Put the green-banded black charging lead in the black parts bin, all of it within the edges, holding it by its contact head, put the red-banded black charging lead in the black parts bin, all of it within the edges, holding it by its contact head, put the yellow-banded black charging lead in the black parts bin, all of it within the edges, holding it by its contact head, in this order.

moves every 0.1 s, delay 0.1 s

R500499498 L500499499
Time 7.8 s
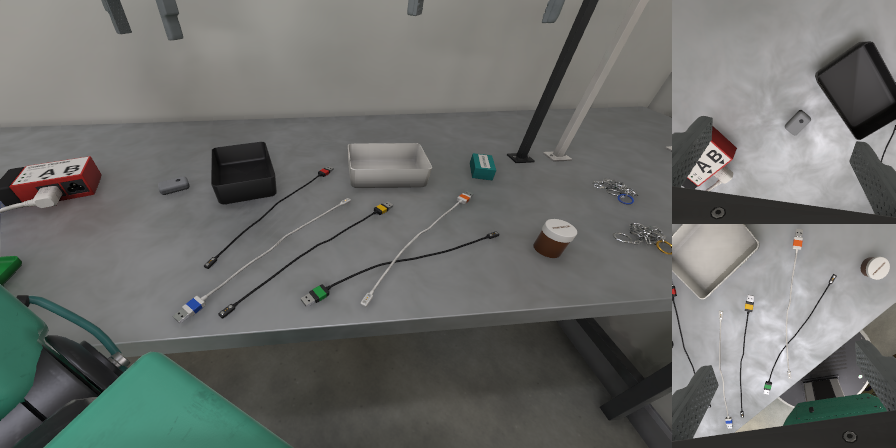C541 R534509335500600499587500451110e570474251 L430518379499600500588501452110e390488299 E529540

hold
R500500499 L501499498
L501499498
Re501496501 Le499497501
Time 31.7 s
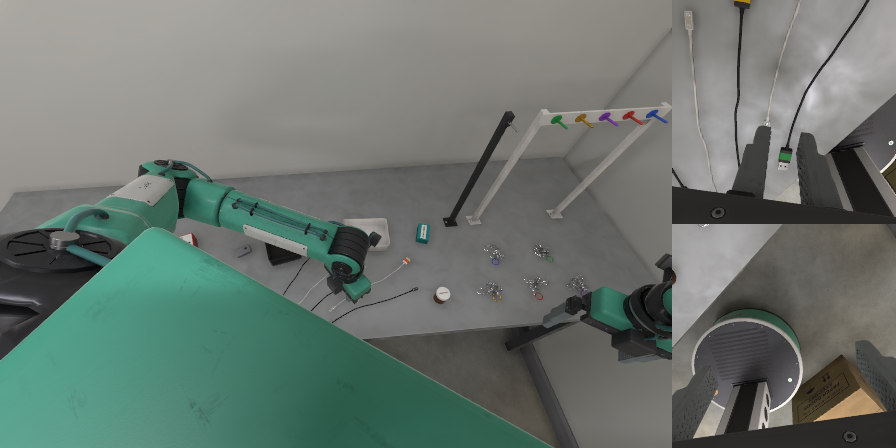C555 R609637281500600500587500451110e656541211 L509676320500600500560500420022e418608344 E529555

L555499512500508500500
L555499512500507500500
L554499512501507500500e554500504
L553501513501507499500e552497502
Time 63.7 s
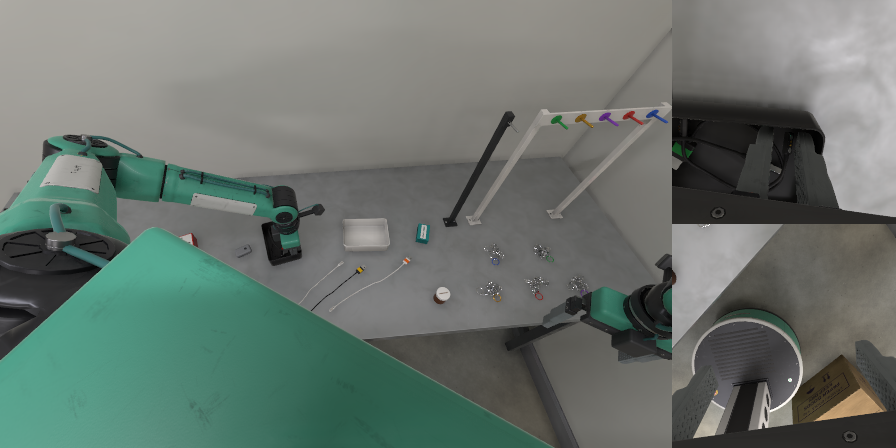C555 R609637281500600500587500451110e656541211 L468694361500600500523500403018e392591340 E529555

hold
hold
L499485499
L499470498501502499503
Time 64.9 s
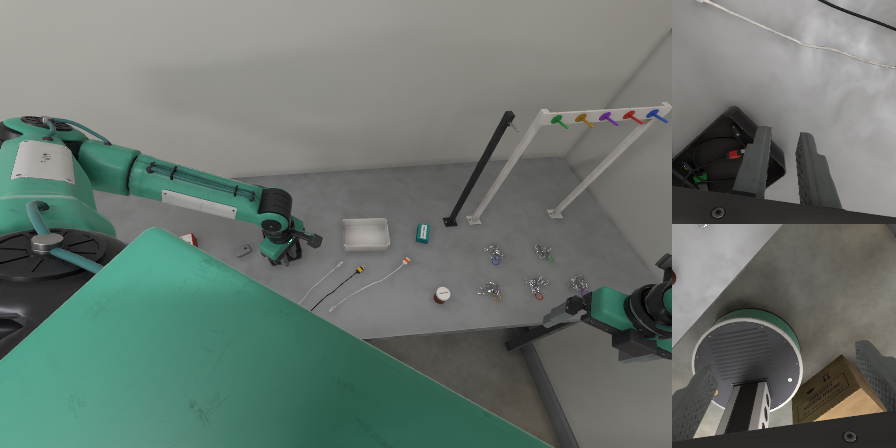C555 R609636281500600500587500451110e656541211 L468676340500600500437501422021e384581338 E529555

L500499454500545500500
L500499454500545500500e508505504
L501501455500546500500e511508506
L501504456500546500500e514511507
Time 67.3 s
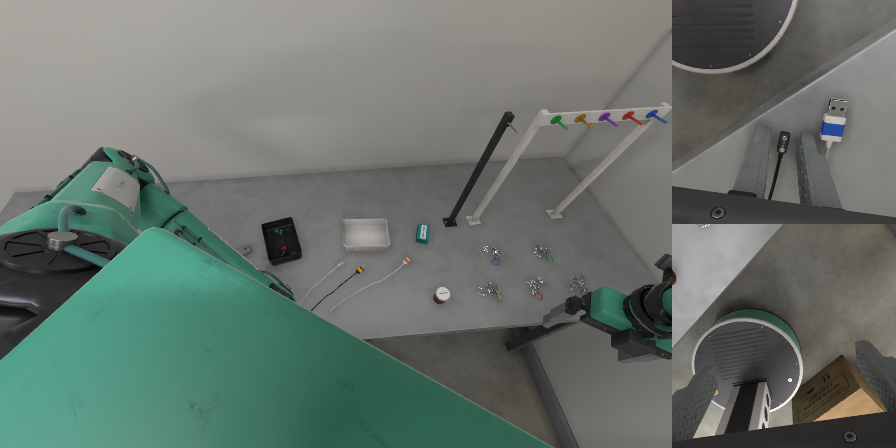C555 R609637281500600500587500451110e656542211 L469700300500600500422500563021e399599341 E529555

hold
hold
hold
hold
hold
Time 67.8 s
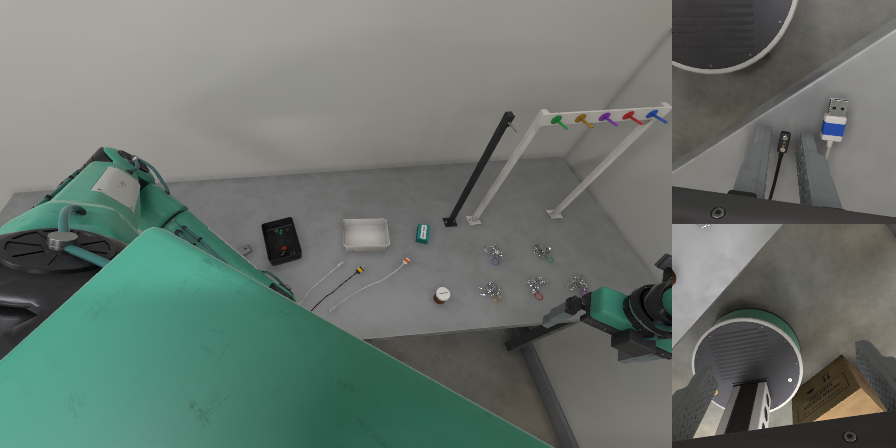C555 R609637281500600500587500451110e656542211 L469700300500600500422500563021e400599341 E529555

L499500499500500500479
hold
hold
hold
hold
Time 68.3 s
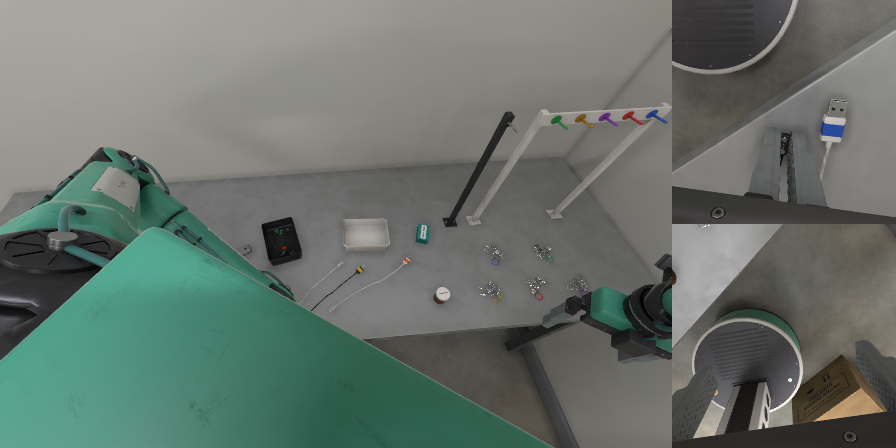C555 R609637281500600500587500451110e656542211 L469700300500600500422500563007e400599341 E529555

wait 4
L500500499
hold
hold
L510485509
L521468519
L528456526
L530451529
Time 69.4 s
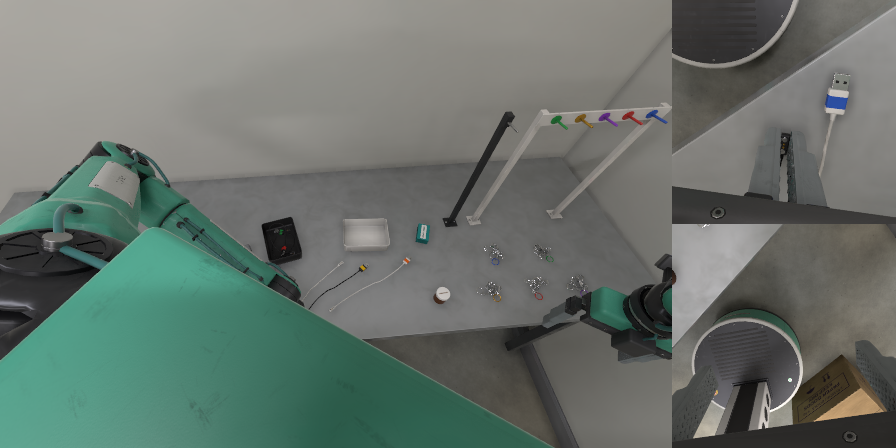C555 R609637281500600500587500451110e656542211 L473693304501600500422500563007e401596343 E529555

L532447531
L531447530
L531445529
L530445528500499500500
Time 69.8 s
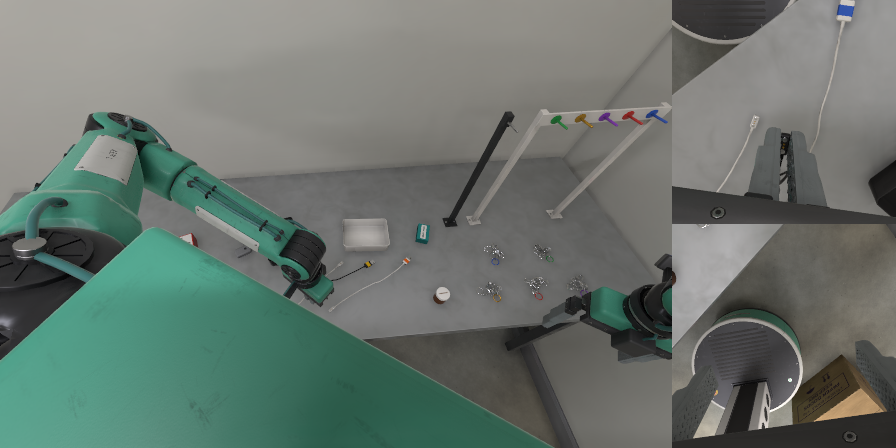C555 R609637281500600500587500451110e656542211 L486671317501600500422500563007e406585350 E529555

L529445527500496500500
L527447526500490500500
L525451523500476500500e517478511
L521457520500462501500
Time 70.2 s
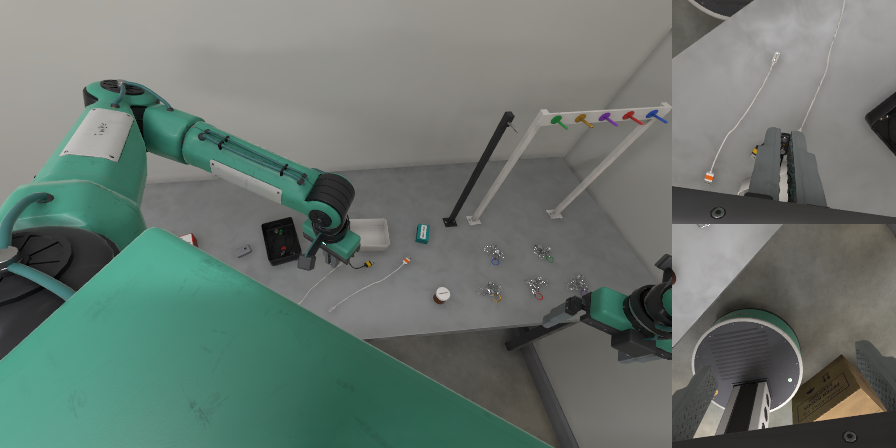C555 R609637281500600500587500451110e656542211 L499648329501600500418501557007e412575356 E529555

L520458520500454501500
L517460521500454500500
L505467525500455500500
L491475531500455501500
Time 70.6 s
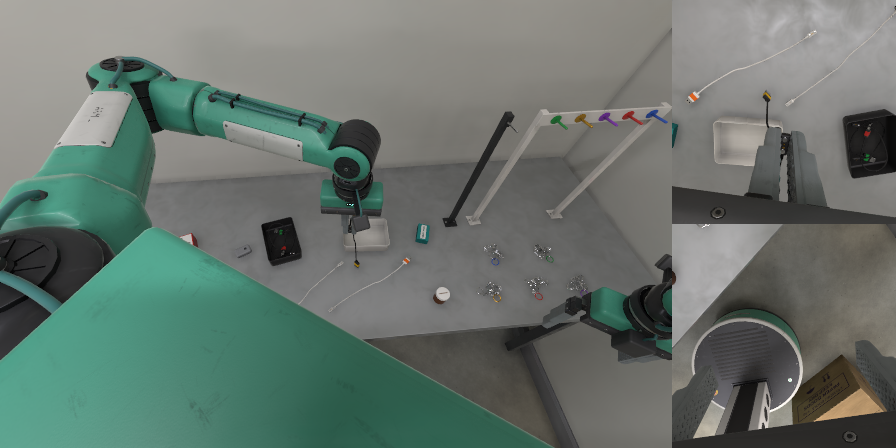C555 R608637281500600500587500451110e656542211 L508630338500600500400500498007e418568359 E529555

L477486534500455501500e474491492
L469493535500455500500e468493488
L465496535501455500500e466494486
L465497534501456500500
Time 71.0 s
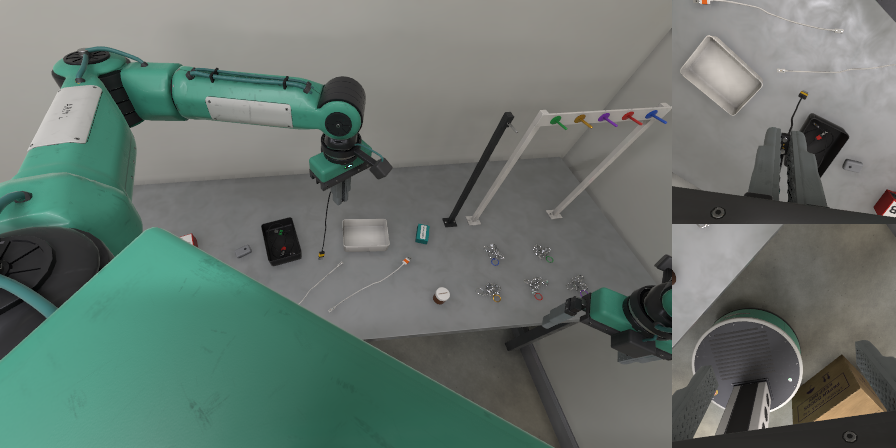C555 R608637281500600500587500451110e656542211 L500622352500600500424500436007e407565356 E529555

L466497534500456500500
L467497533500456501500
L466497533500456501500
L467497533500457500500
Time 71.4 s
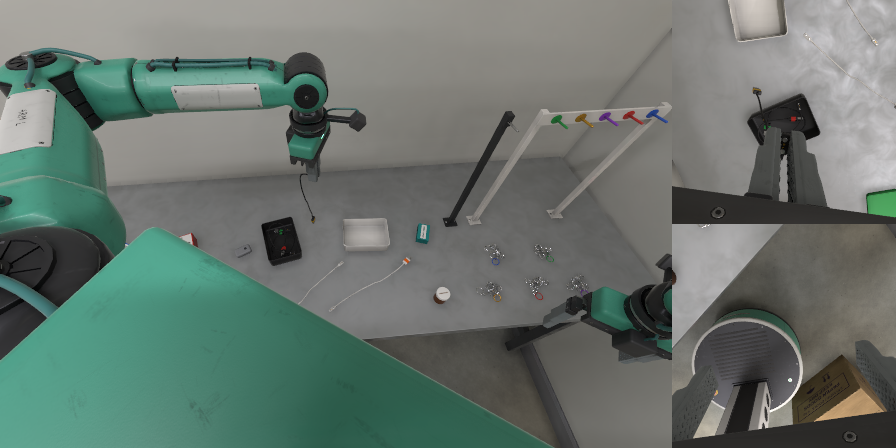C555 R609636281500600500587500451110e656541211 L486621367500600500480500402007e395563349 E529555

L468497531500459500500e486496490
L471497528500463501500e488494492
L476497524501468501500
L481498519501474500500
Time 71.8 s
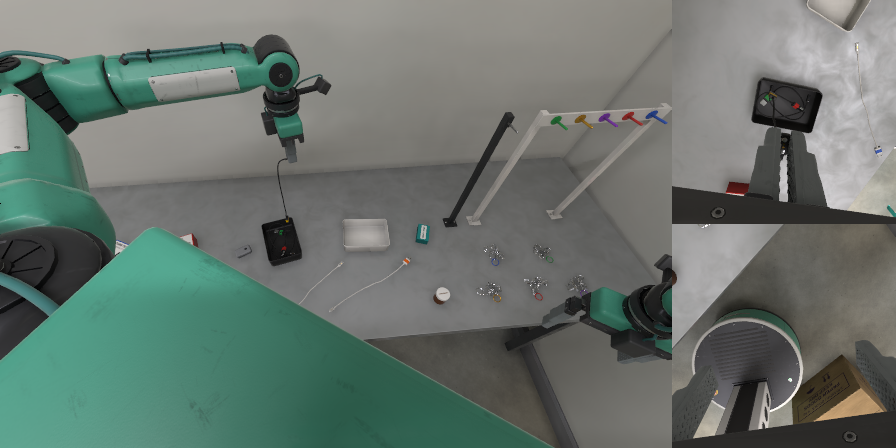C555 R609637281500600500587500451110e656542211 L472620381500600499540500408007e387562344 E529555

L489498510500486500500
L495498502500495500500
hold
hold
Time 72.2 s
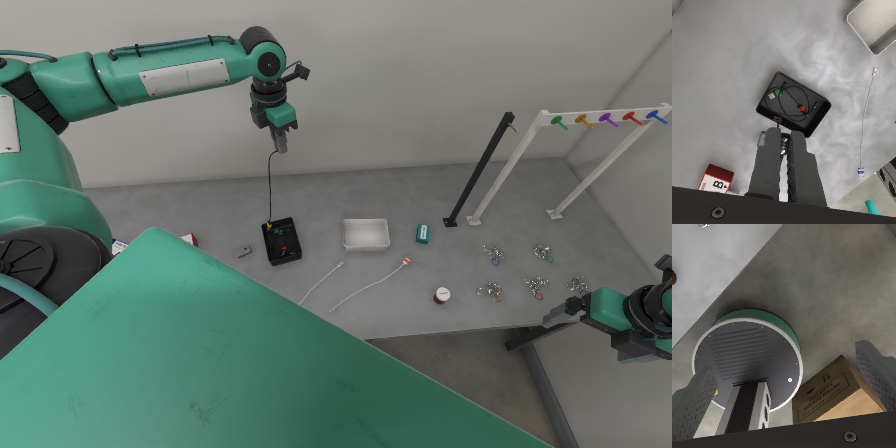C555 R609637281500600500587500451110e656542211 L467620386500600500561500421007e385561343 E529555

L501499499
hold
hold
hold
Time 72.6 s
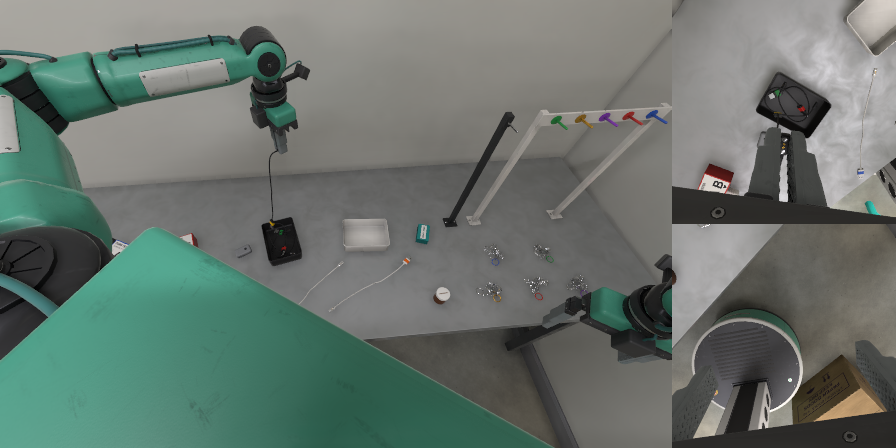C555 R609637281500600500587500451110e656542211 L467620387500600500561500421007e385561343 E529555

hold
hold
hold
hold
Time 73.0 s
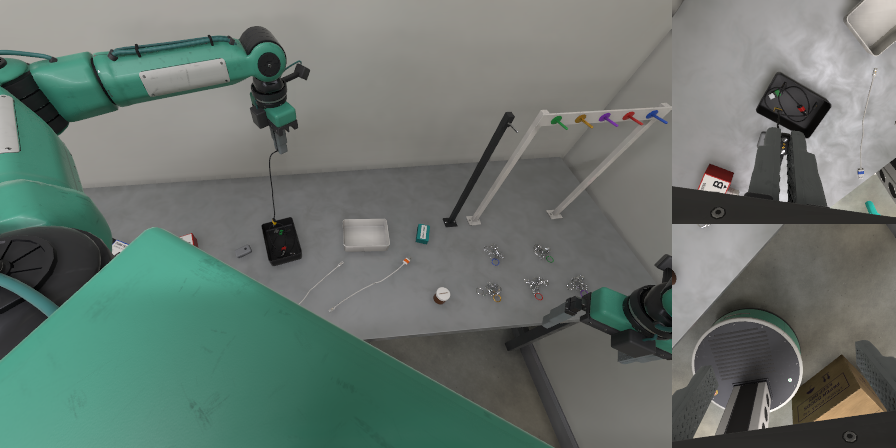C555 R609637281500600500587500451110e656542211 L467620387500600500561500421007e385561343 E529555

hold
hold
hold
hold
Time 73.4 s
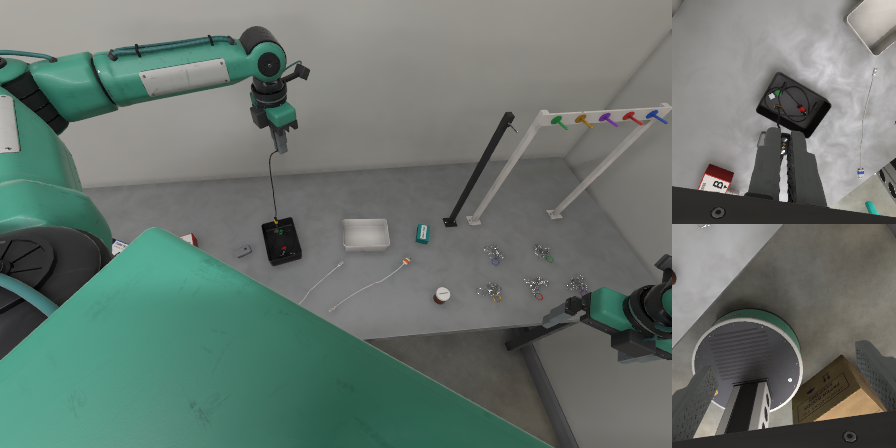C555 R609637281500600500587500451110e656542211 L467620387500600500561500421007e385561343 E529555

hold
hold
hold
hold
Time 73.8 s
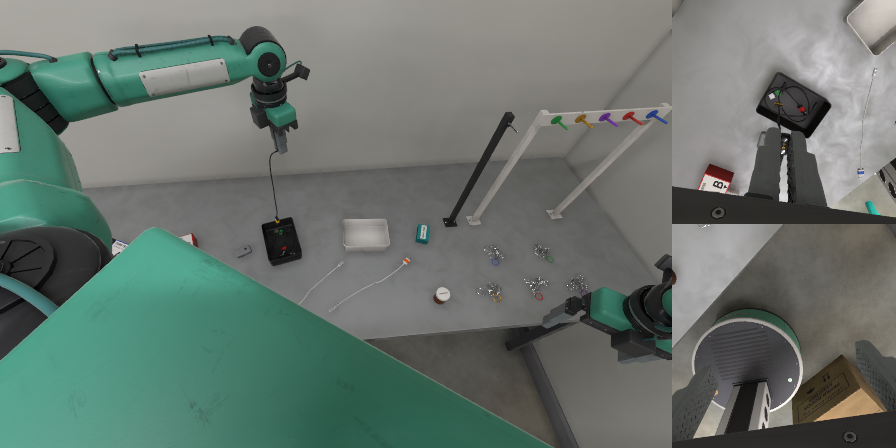C555 R609637281500600500587500451110e656542211 L467620387500600500561500421007e385561343 E529555

hold
hold
hold
L500515499
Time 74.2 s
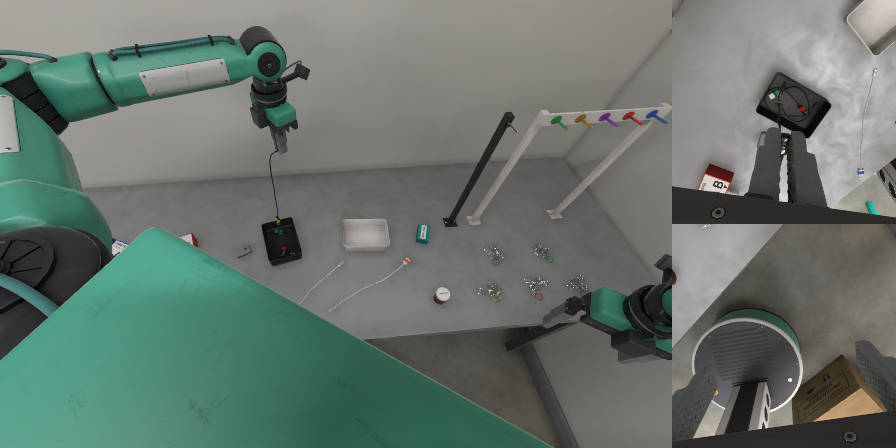C555 R609637281500600500587500451110e656542211 L467620387500600500561500421007e385561343 E529555

L500530498500501500500
L500534498
L498528497501499500500
L487517487501493500500
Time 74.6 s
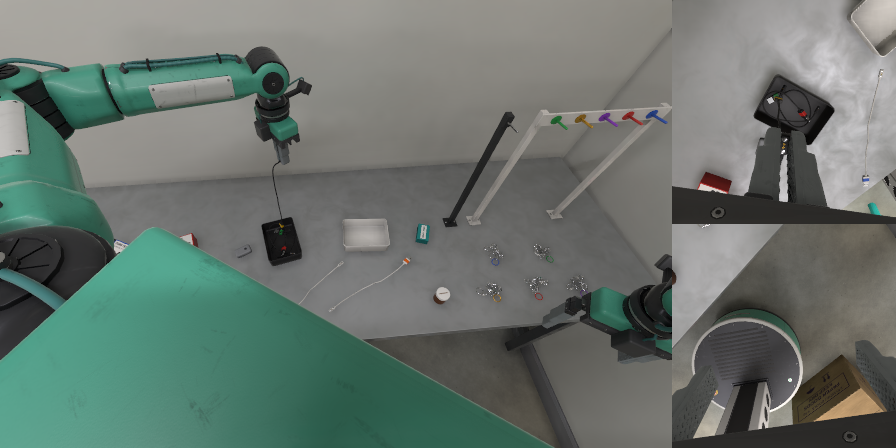C555 R609637281500600500587500451110e656542211 L467630386499600499561500420007e386564343 E529555

L476508475500485499500
L471505468500479499500
L472508468500477500500
L476512471499474500500
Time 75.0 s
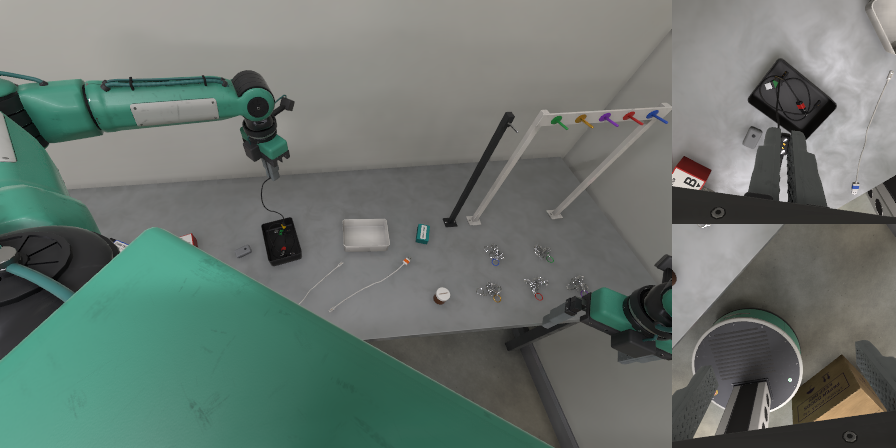C555 R609637281500600500587500451110e656542211 L459636378500600500575500434007e378564335 E529555

L480516475499472500500
L490520483499470500500
L500524490500468500500
L510526493500468500500e511506512
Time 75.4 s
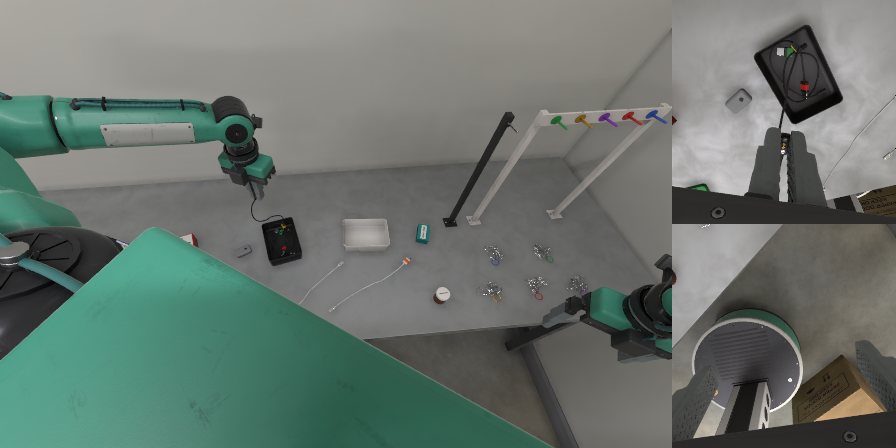C555 R609637281500600500587500451110e656542211 L451643368500600500595500470007e371563328 E529555

L515527493500468500500e513510514
L515526495500468500500e513513513
L512527496500467500500e514514512
L508524501500467500500
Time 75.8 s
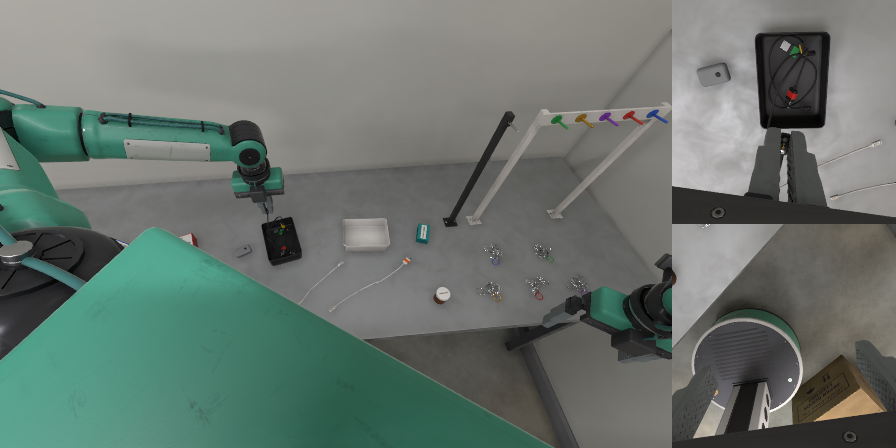C555 R609637281500600500587500451110e656541211 L456655366500600500598500517007e375567333 E529555

L505522504500468500500
L504521509500468500500
L504520513500468500500
L503519515500468500500
